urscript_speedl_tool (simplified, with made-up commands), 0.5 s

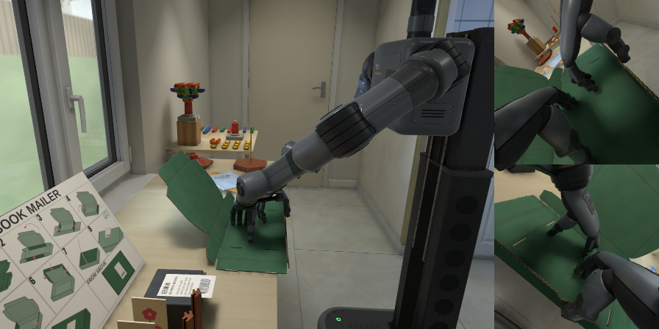R 108 500 1057, 26 97 -2, -97 26 2, 64, tips 18 11 125, 28 92 125, 6 93 125, -17 93 121. L 5 524 991, -3 100 -1, 21 0 -98, 96, tips 17 11 122, 29 -104 124, 6 -106 125, -18 -105 121. Base. Camera 1242, 0 29 96, 100 -1 0

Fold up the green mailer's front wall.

right: speedl(in_tool([0.003, -0.012, 0.043, 0.05, 0.01, 0.01]), a=5)
right: rq_move(63)
right: set_thumb([-0.004, -0.018, -0.003])
right: set_index([0.000, 0.000, 0.000])
right: set_middle([0.000, 0.000, 0.000])
right: set_ring([0.000, 0.000, 0.000])
left: speedl(in_tool([0.000, 0.000, 0.000, 0.00, 0.00, 0.00]), a=5)
left: rq_move(30)
left: set_thumb([0.000, 0.000, 0.000])
left: set_index([0.000, 0.000, 0.000])
left: set_middle([0.000, 0.000, 0.000])
left: set_ring([0.000, 0.000, 0.000])
set_base([0.000, 0.000, 0.000])
